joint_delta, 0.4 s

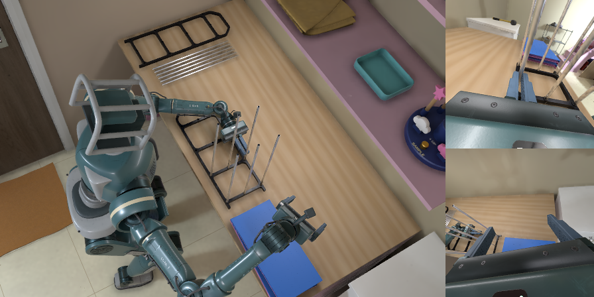R joints 111 75 -69 87 -76 77 -9, 513 -413 446, 74 36 -57, 44 -90 0, 110. L joints 31 22 -32 81 -73 56 -75, 527 17 67, 19 -97 -17, -98 -19 0, 7. Torso joints 309. Base. Camera 8 -785 1728, 23 44 -87, 94 -32 8

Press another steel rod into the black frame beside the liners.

L502503497504496499506515
